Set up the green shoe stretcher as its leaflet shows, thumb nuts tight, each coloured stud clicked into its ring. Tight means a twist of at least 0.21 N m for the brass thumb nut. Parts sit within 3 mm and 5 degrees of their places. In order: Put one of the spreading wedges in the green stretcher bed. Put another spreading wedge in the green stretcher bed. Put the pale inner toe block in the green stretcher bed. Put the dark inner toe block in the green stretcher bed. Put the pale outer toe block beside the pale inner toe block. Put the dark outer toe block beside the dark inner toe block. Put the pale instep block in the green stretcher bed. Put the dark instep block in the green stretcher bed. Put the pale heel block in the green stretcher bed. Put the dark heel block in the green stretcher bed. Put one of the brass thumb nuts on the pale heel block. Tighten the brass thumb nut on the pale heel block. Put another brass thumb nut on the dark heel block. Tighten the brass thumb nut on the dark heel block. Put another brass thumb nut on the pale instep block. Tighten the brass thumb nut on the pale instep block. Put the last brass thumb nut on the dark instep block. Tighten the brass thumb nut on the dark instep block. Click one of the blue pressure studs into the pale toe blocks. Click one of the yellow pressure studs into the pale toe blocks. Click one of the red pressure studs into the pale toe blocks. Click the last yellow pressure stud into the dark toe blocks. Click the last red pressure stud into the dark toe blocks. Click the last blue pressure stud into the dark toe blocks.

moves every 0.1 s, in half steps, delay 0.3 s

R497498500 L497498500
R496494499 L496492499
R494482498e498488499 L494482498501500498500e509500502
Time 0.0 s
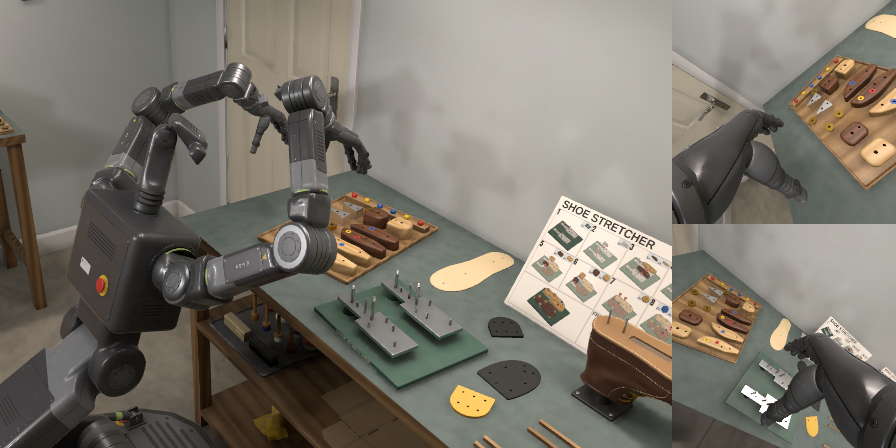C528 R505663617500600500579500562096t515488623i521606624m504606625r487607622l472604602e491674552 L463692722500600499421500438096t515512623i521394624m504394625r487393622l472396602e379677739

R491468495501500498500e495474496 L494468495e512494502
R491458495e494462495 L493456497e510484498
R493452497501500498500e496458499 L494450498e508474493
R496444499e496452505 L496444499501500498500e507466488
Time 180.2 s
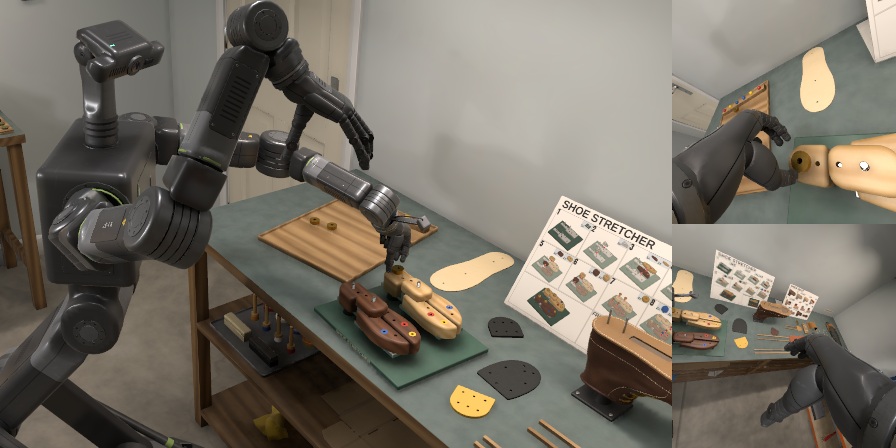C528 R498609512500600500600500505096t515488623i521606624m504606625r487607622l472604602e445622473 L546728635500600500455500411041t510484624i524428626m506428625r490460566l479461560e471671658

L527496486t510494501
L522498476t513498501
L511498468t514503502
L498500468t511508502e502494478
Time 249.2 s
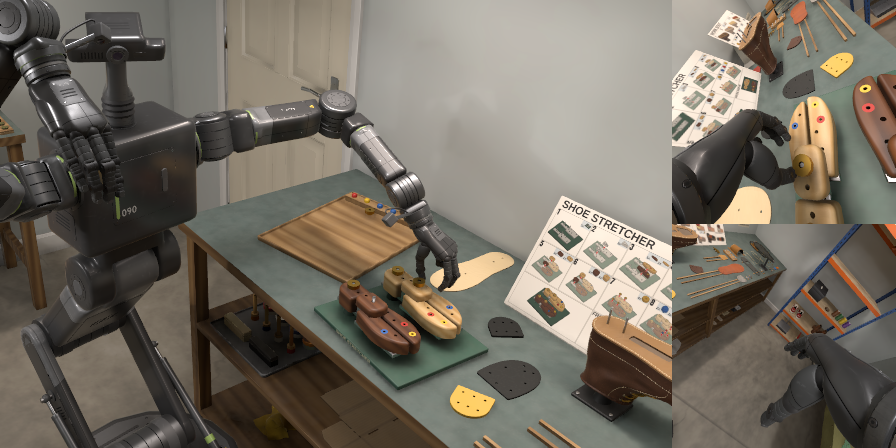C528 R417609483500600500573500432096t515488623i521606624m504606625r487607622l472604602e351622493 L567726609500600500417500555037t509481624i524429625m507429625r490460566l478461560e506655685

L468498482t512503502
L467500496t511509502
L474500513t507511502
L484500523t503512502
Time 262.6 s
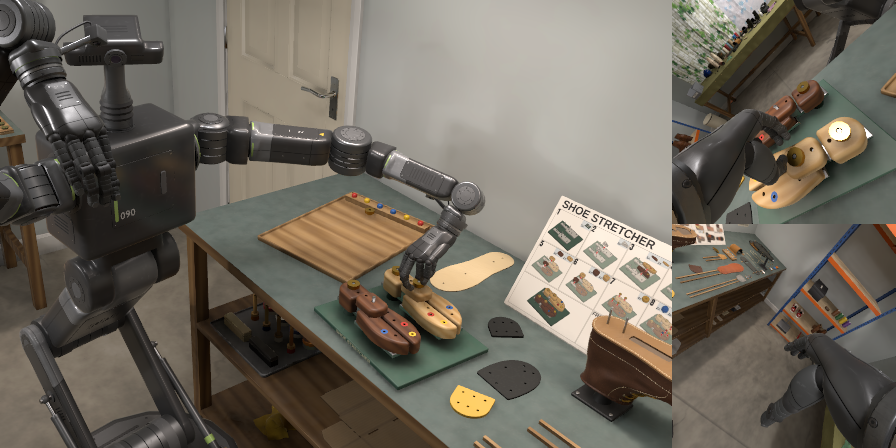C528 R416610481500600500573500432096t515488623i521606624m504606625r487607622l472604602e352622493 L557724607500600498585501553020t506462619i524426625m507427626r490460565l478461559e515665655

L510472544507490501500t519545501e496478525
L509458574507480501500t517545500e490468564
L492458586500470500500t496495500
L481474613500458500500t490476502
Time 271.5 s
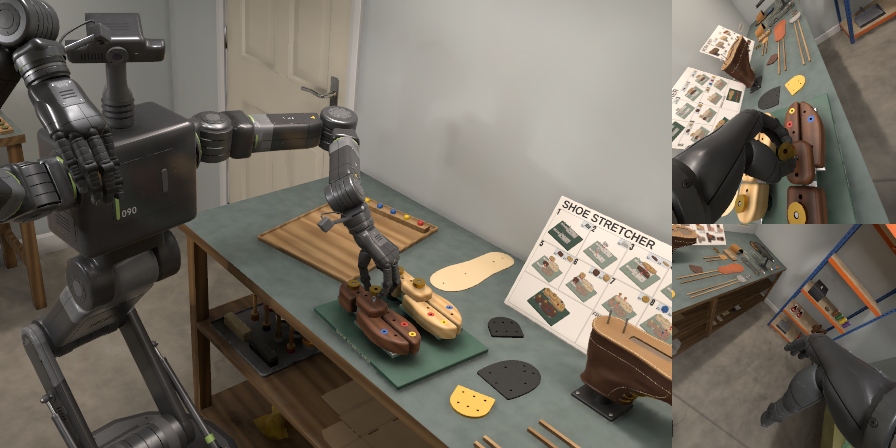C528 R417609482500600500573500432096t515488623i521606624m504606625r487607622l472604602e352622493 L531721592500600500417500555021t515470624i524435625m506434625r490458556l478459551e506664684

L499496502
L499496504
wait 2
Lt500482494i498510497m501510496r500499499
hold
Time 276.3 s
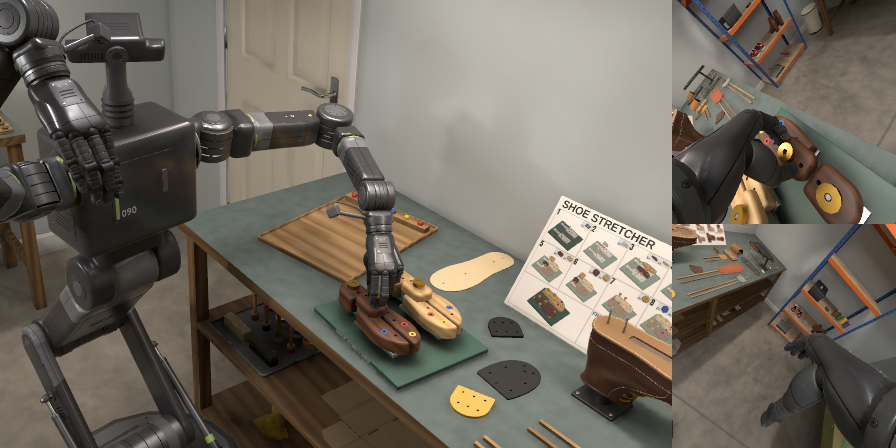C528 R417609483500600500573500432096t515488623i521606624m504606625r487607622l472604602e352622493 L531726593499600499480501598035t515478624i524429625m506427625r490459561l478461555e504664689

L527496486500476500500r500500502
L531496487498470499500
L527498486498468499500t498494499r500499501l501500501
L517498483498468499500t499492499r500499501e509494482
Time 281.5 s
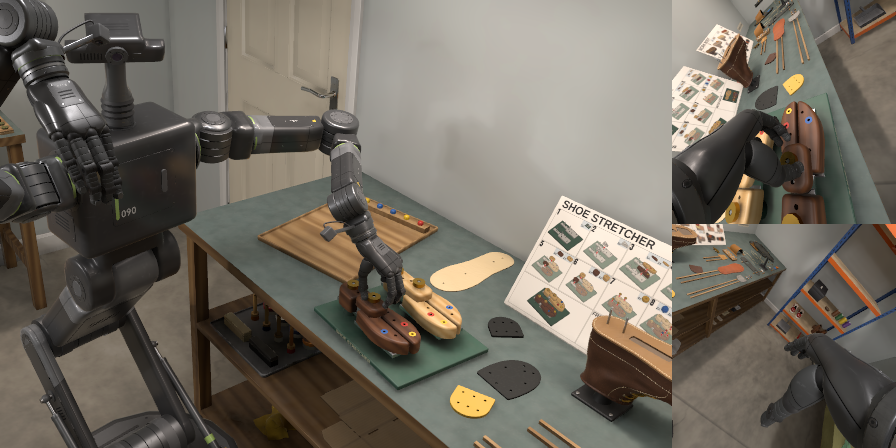C528 R417609482500600500573500432096t515488623i521606624m504606625r487607622l472604602e352622493 L533726590500600500417500555039t523482625i524429625m506428625r490460566l479461560e507666683

hold
hold
L505498497t500499500
L513498493
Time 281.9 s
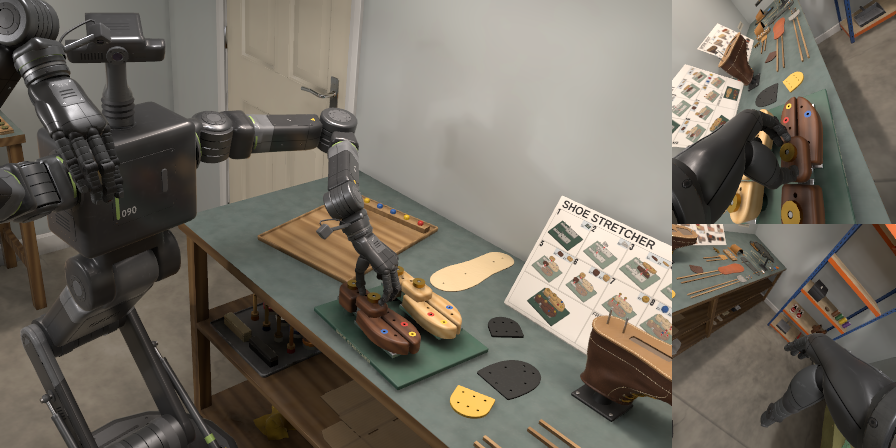C528 R417609483500600500573500432096t515488623i521606624m504606625r487607622l472604602e352622493 L531726593500600500417500555037t515480624i524429625m506428625r490460566l479461560e506665685

L523498498
L527498504
L531498507t499496500
L530500501t499493500
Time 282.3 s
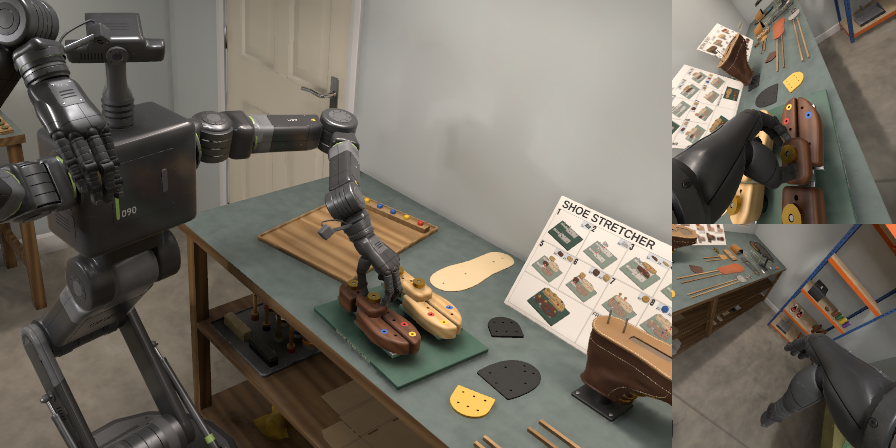C528 R417609483500600500573500432096t515488623i521606624m504606625r487607622l472604602e352622493 L532726592500600500417500556036t515479624i524429625m506428625r490460566l479461560e506666684

L524500489t500491499e506496489
L516498480t501490499e509494482
L505496471t503490499
L494496469t505490499
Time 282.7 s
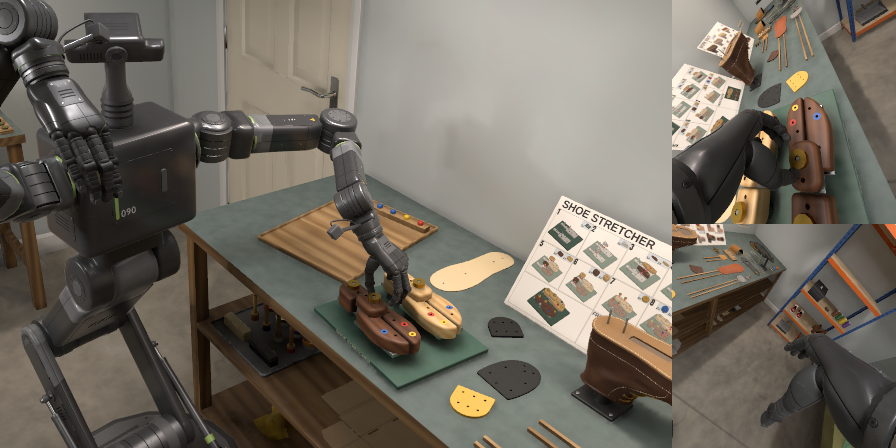C528 R417609483500600500573500432096t515488623i521606624m504606625r487607622l472604602e352622493 L537726593500600500417500555041t514485625i524429625m506428625r490460566l479461560e506666684

L482496468t508493500
L473498473t510498501
L467500484t510503501
L468500498t507507502
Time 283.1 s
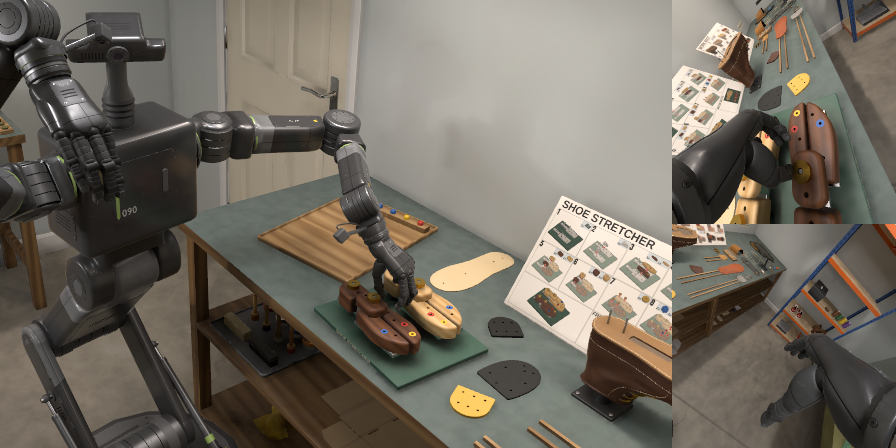C528 R417609483500600500573500432096t515488623i521606624m504606625r487607622l472604602e352622493 L540726589500600500417500556031t508475623i524429625m506428625r490460566l479461560e508665680

L476500511t504510502
L484500520t500509501
L494500526t497507500
L499500530t494507500
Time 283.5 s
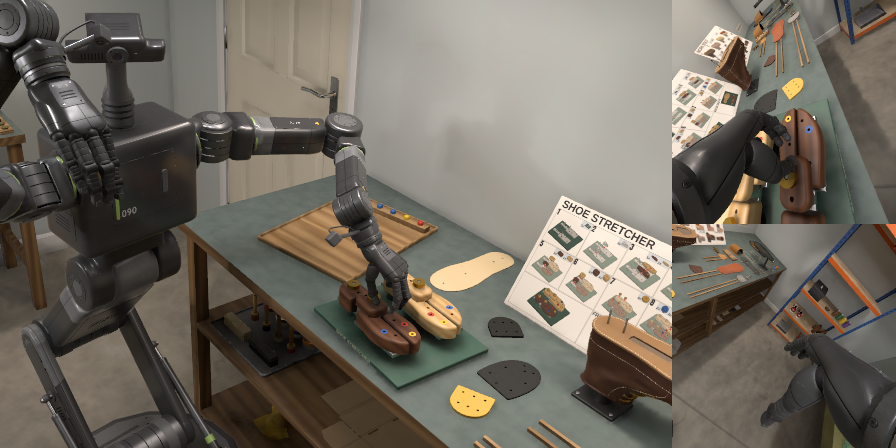C528 R417610482500600500573500432096t515488623i521606624m504606625r487607622l472604602e352622493 L535726585500600500417500556026t519470623i524429625m506428625r490460566l479461560e509666678

L493500531t492506501
L486498527t490503500
L486498517t491500500
Lt498498500
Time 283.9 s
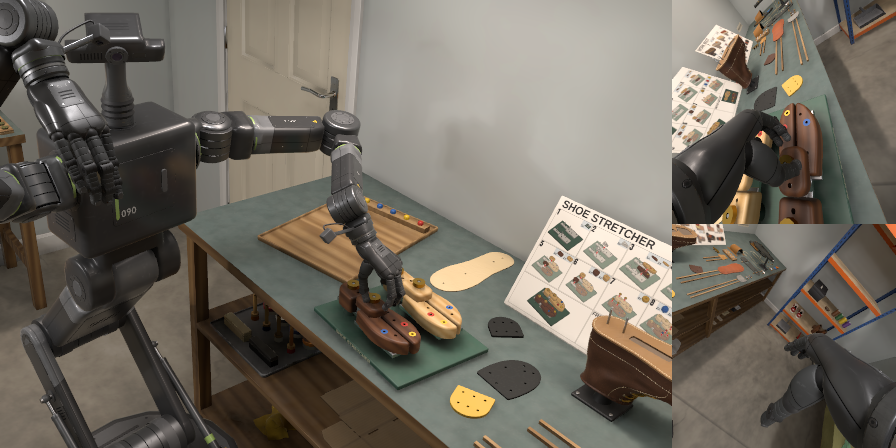C528 R417609482500600500573500432096t515488623i521606624m504606625r487607622l472604602e351622493 L533726589500600500417500556035t523478624i524429625m506428625r490460566l479461560e507665682

Lt501497500
hold
hold
Lt501499500
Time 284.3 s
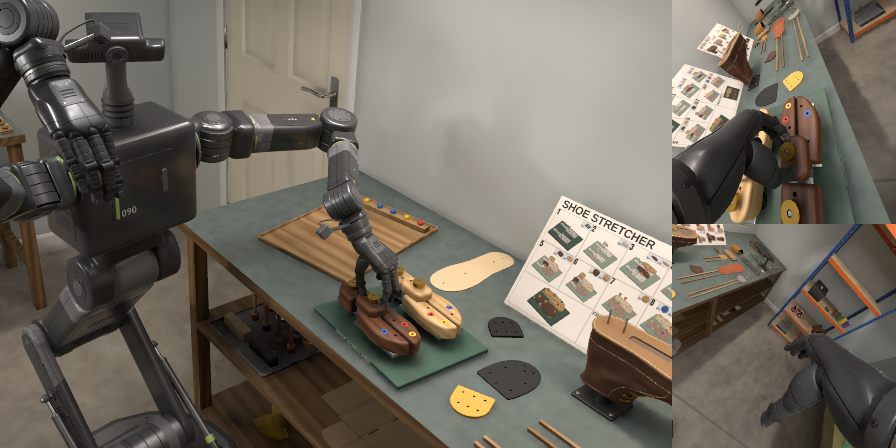C528 R417609483500600500573500432096t515488623i521606624m504606625r487607622l472604602e352622493 L531726593500600500417500555037t513481624i524429625m506428625r490460566l479461560e506665685

Lt501497500i500501500m500502500
Lt501495500i500504500m500504500
Lt500495500m500504500
Lt500495500m501505500
Lt500496500i500503500m501504500
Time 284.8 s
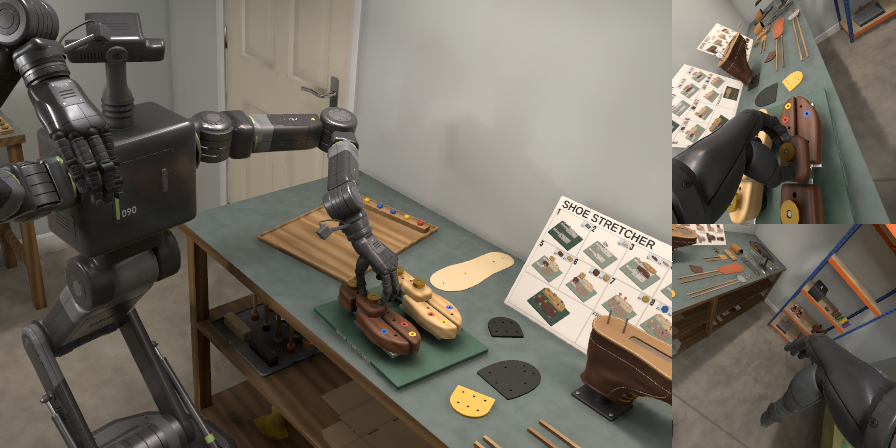C528 R417609483500600500573500432096t515488623i521606624m504606625r487607622l472604602e352622493 L531726593500600500417500555033t515477624i524429625m506429625r490460566l479461560e506665685

Lt500496500i500503500m501500500
Lt500501500i500504501m500499500
Lt500494499i499501500m499504499
Lt501483495i499506498m499510497r500500498l500500498
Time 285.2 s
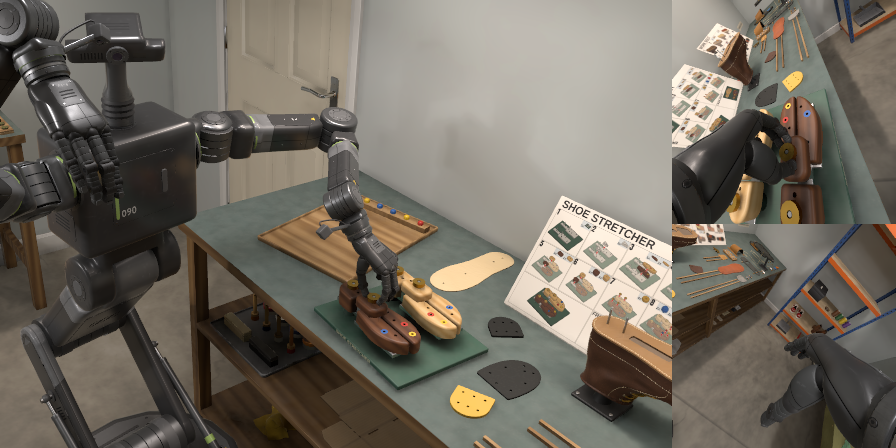C528 R417609482500600500573500432096t515488623i521606624m504606625r487607622l472604602e352622493 L531726593500600500417500555025t515473625i524433625m507433626r490460566l479461560e506665685

Lt502481494i499506497r500500497
L499498502500506500500t502480493i499508497m500511496l501500497
L499498502500534500500t502479493i498508498r500500497
L499500502500566500500i498509498m500512496r500500497l501499497
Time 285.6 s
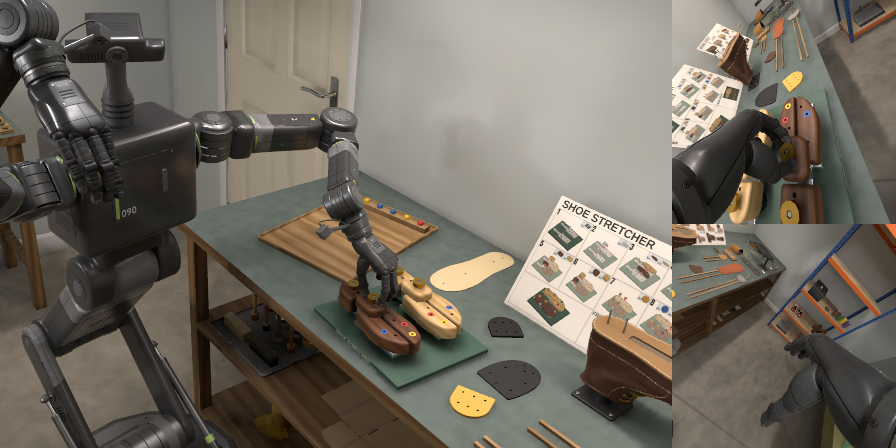C528 R417609482500600500573500432096t515488623i521606624m504606625r487607622l472604602e352622493 L531726592500600500417500556021t515471624i524435625m506434625r490460564l479461558e506665685

L499500502500584500500e487482526
L500500503499584502500t500481493r500500497l500500498
L500500500500580500500t500478492i499511497m499513495l500500498
L500500500500576500500t500475490i499512496m499514494r500499497l500500498
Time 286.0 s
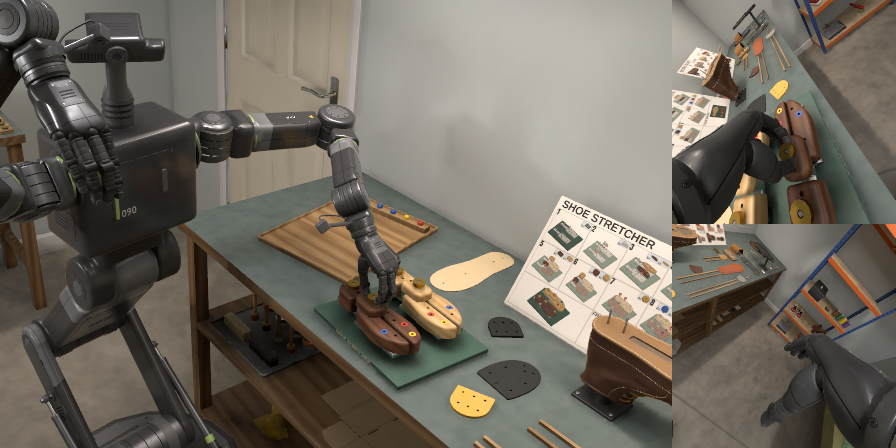C528 R417609482500600500573500432096t515488623i521606624m504606625r487607622l472604602e352622493 L530726593500600500436500577021t516470624i523434625m506434625r490460561l479461556e504664688

L500500500500578500500t500472489i498513496m499515494l500499498
L500498500500580500500t499472489l500499498
L500498500500588500500r499499499
L500498500500598500500t496472488r499499499l500499499
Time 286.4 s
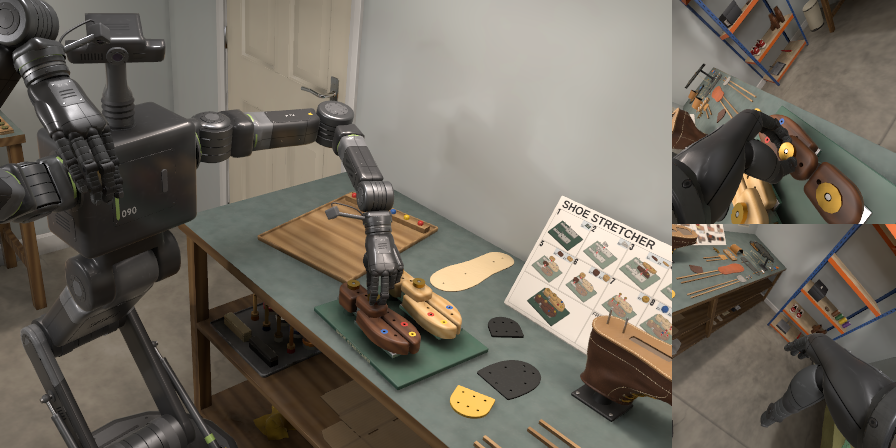C528 R417609483500600500573500432096t515488623i521606624m504606625r487607622l472604602e352622493 L531726593500600500492500600019t518469624i524435625m505435625r490459558l479460553e504663688

L498498499500584500500
L497498500500548500500t494473489i499515495m501513494r500499499l500499499
L497498500500518500500
Lt491473489r500499499
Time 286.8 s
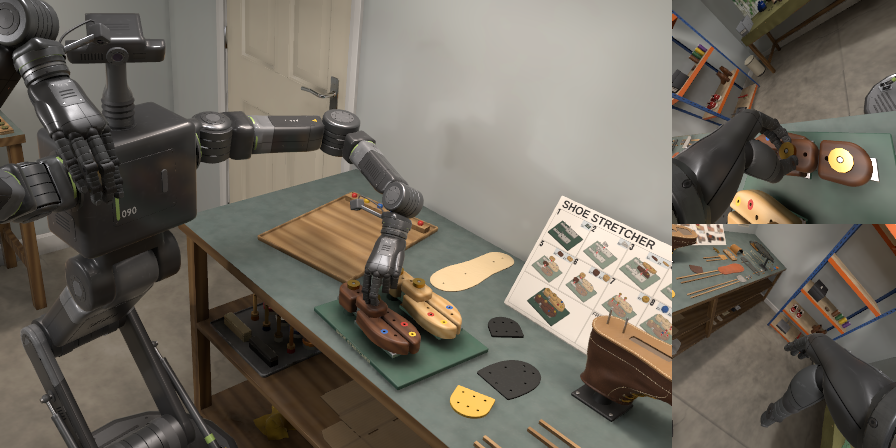C528 R417609482500600500573500432096t515488623i521606624m504606625r487607622l472604602e352622493 L531726593500600500544500590019t520469624i523434625m504436625r490458557l478459551e508665681

hold
L497498500
Lt490473489
L497498500
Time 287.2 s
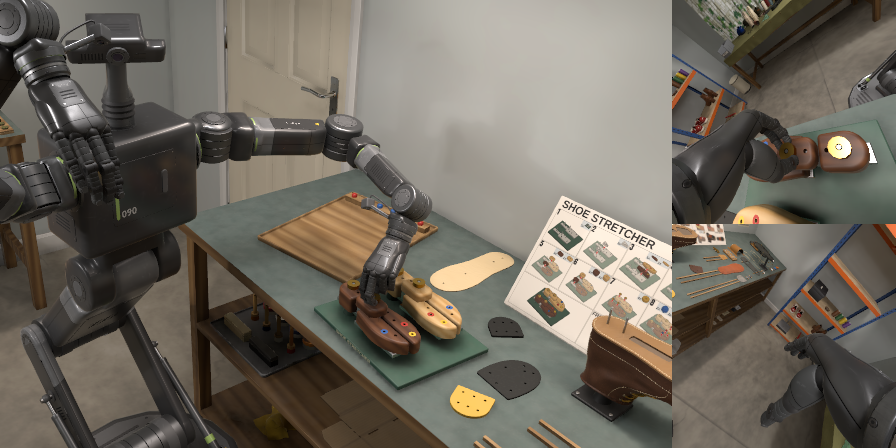C528 R417609482500600500573500432096t515488623i521606624m504606625r487607622l472604602e352622493 L531726593500600500555500584019t521469624i523434625m505436625r490458556l478458551e509666677

Lt488473489i499513496m501512495
L497498500
hold
hold
L498498499500528500500t489473488
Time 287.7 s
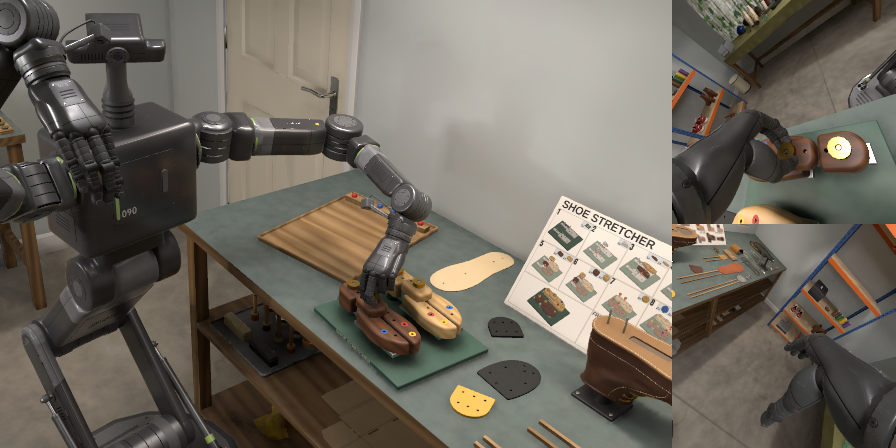C528 R417609483500600500573500432096t515488623i521606624m504606625r487607622l472604602e352622493 L531726593500600500555500584019t519469624i524435625m505436625r490457556l478458551e509666677

L498498499500552500500
L500498497500544500500
L500498497
hold
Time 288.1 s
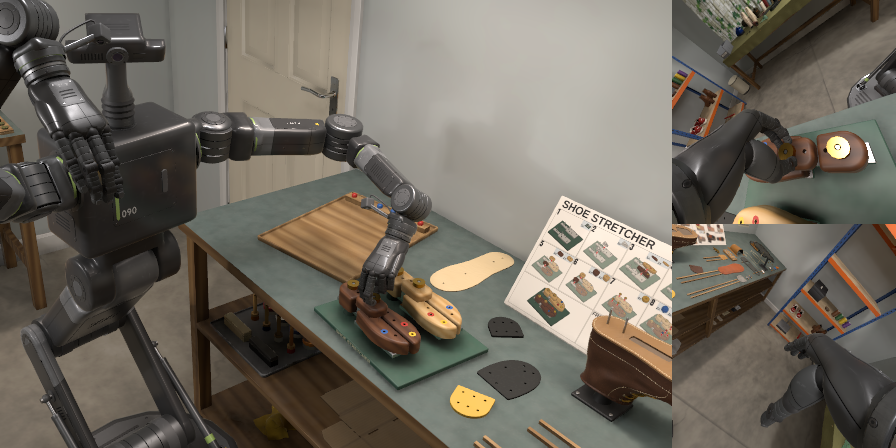C528 R417609483500600500573500432096t515488623i521606624m504606625r487607622l472604602e352622493 L531726593500600500559500581019t518469624i524435625m505435625r490457556l478458551e510666676

hold
Lt493486495i499506498m501507497
Lt501500500i500499500m500501500
Lt500501500m500499500
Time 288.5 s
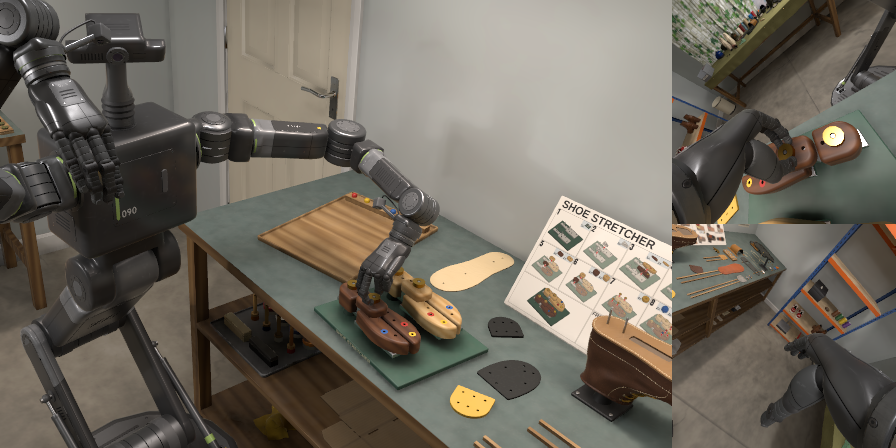C528 R417609483500600500573500432096t515488623i521606624m504606625r487607622l472604602e352622493 L531726593500600500573500569019t518469624i524436625m505435625r490457556l478458551e511667671

Lt499501500i500498500
L500498500500502500500t498501500i500498500m500498500
L500498500t498502500i500497500m500497500
Lt496507500i500494500m500494500r500500503l500501503
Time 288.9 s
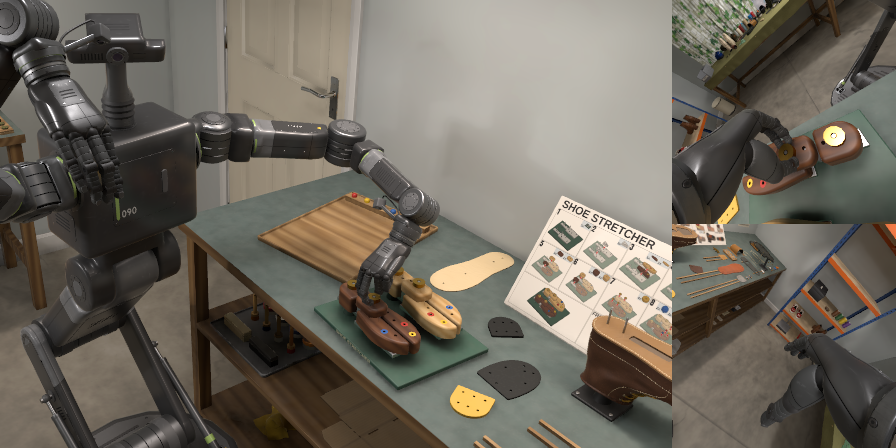C528 R417609482500600500573500432096t515488623i521606624m504606625r487607622l472604602e352622493 L531726593500600500573500568023t520472624i525434625m505434625r490457556l478458551e511667671

Lt495507500m501496500r500501504
Li499497501r500502507l501502506
Lt499501500l501501504
L499486502r500500504l500500503
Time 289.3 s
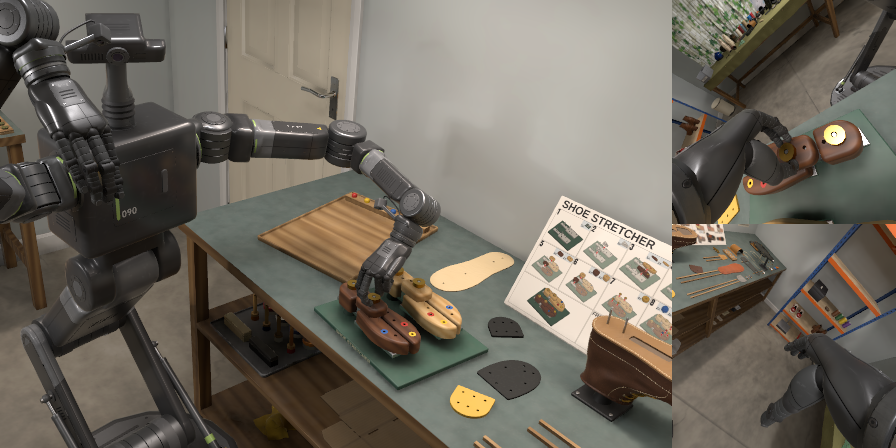C528 R417609482500600500573500432096t515488623i521606624m504606625r487607622l472604602e352622493 L531726592500600500574500568032t517476624i525430625m505429625r490458557l478459552e511667670

L499466502r500500502l500500502
L499450502r500500502
L497448500
L497460500r500500502l501500501
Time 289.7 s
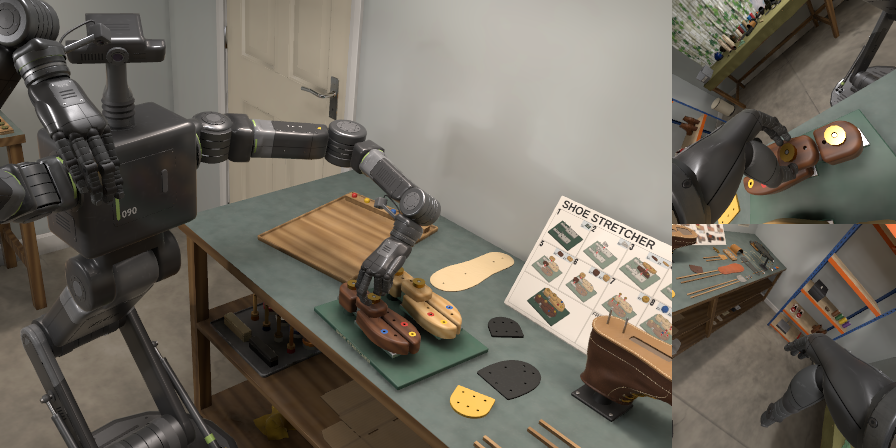C528 R417609482500600500573500432096t515488623i521606624m504606625r487607622l472604602e352622493 L531725592500600500574500567036t515479624i524428626m506428625r490459563l478460557e511667670

L499478502
L499492502
Ll500501501
hold
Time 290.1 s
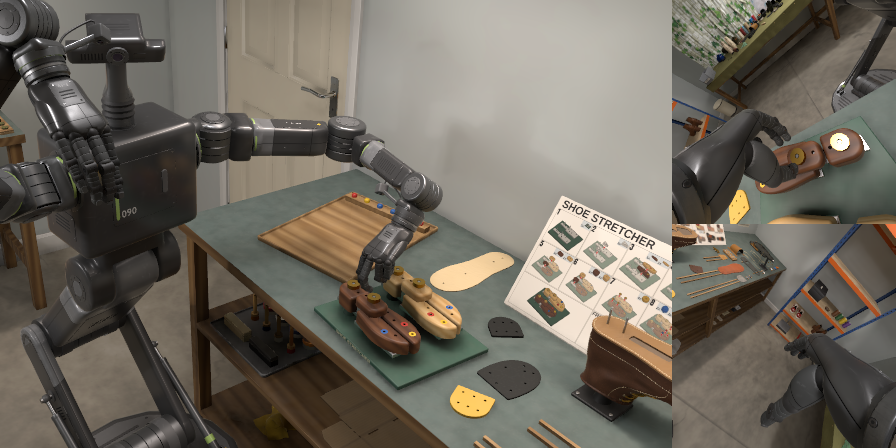C528 R417609482500600500573500432096t515488623i521606624m504606625r487607622l472604602e352622493 L531716592500600500574500568036t515479624i524428626m506428625r490459566l479460559e511665671

hold
Lt500503501i500495501m500504498
Lt499513502i497484502m499517487
Lt499525501i495474500m499526469
Lt500528498i494473497m500523460
Lt501521497i494482496m501511468
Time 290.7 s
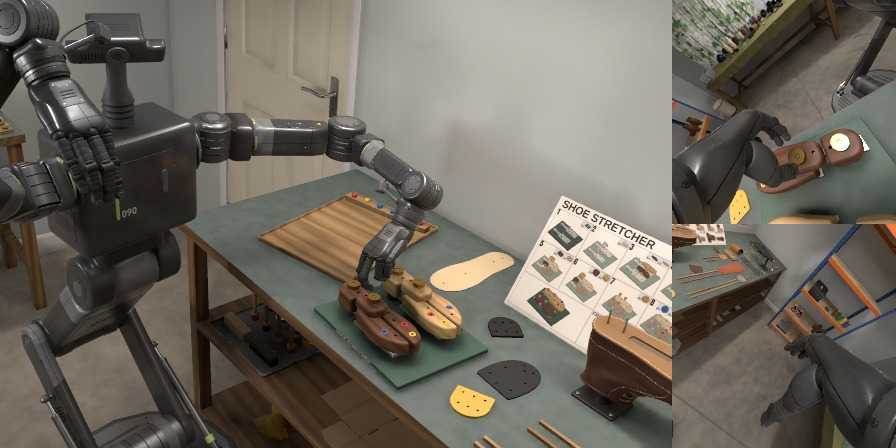C528 R417609482500600500573500432096t515488623i521606624m504606625r487607622l472604602e352622493 L531716593500600500574500568040t515483626i523422627m506434622r490459566l479461560e511665671

Lm501502480
Lm500501491
Lm500500495
hold
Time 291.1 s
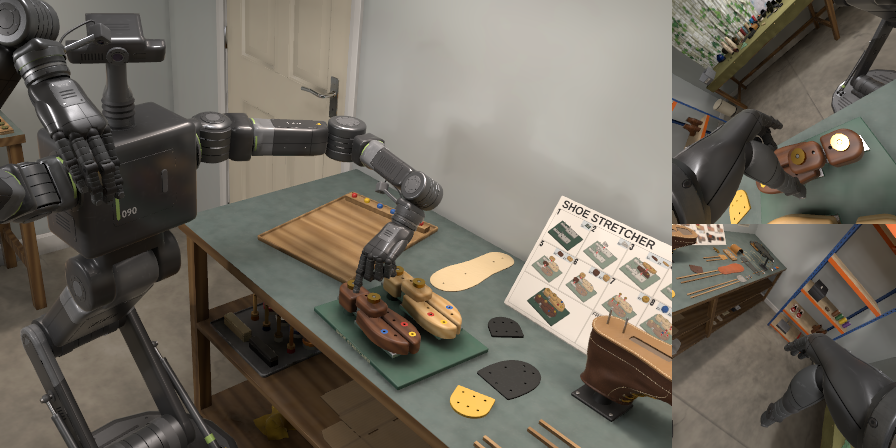C528 R417609482500600500573500432096t515488623i521606624m504606625r487607622l472604602e352622493 L531716593500600500574500568068t515510624i516396624m506457581r490459566l479461560e511665671

hold
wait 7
L503496528500488500500t500495501i500501500
L508496560500474500500t500489501i500507501
L513496595500460500500t500486501i500511501
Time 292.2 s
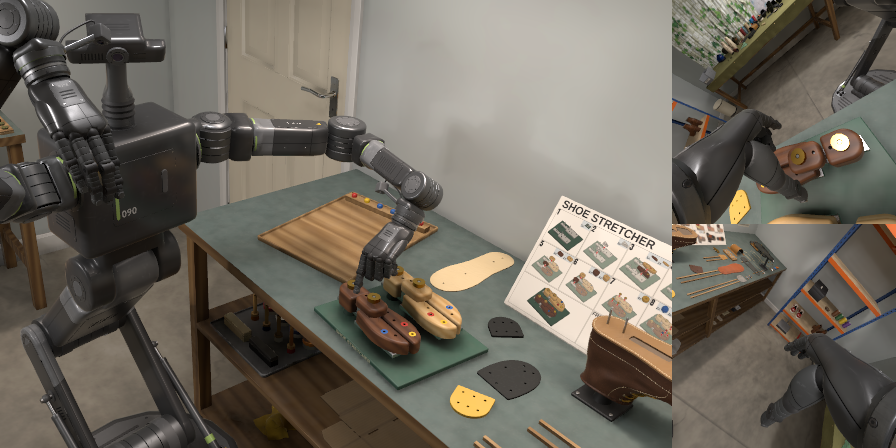C528 R417609482500600500573500432096t515488623i521606624m504606625r487607622l472604602e352622493 L531716593500600500574500568071t516512623i515395624m506456574r490459566l479461560e511665671

L515496615498450499500t500487497i500510500
L518496630498444499500t500489491i500506499
L519496636500442500500t500487483i500507491
L520494637500440500500i500510484
